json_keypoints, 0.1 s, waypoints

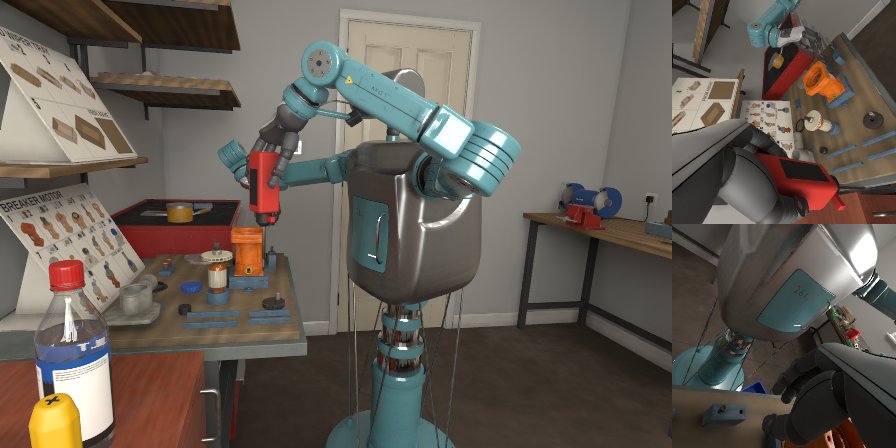R 380 -194 168, -1 1 -100, -65 76 2, 24, tips 15 27 125, 23 66 125, 7 66 125. L 504 259 331, 33 9 -94, -26 97 0, 36, tips 15 -20 124, 21 -71 126, 4 -72 126. Base. Camera 693 963 392, -42 -89 -19, -91 42 3
{"right": {"points": [381.6, -195.2, 288.1, 394.8, -210.5, 167.8, 366.1, -177.0, 168.5], "thumb": [15.1, 27.2, 124.6], "index": [23.5, 66.2, 125.1], "middle": [6.6, 66.3, 125.0]}, "left": {"points": [464.5, 247.8, 443.3, 497.1, 285.9, 330.7, 511.7, 231.5, 330.6], "thumb": [14.9, -20.3, 124.2], "index": [20.5, -71.3, 125.6], "middle": [4.0, -71.9, 125.7]}, "base": [0.0, 0.0, 0.000]}

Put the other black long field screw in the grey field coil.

{"right": {"points": [360.9, -214.9, 239.6, 378.3, -227.6, 119.6, 342.5, -202.2, 119.7], "thumb": [15.2, 27.4, 123.8], "index": [23.5, 66.3, 125.1], "middle": [6.5, 66.6, 124.9]}, "left": {"points": [464.6, 248.1, 444.7, 499.2, 279.1, 332.1, 509.9, 238.9, 332.1], "thumb": [16.9, -46.4, 117.1], "index": [19.7, -53.4, 120.8], "middle": [4.3, -63.7, 123.4]}, "base": [-0.2, 0.1, 0.000]}
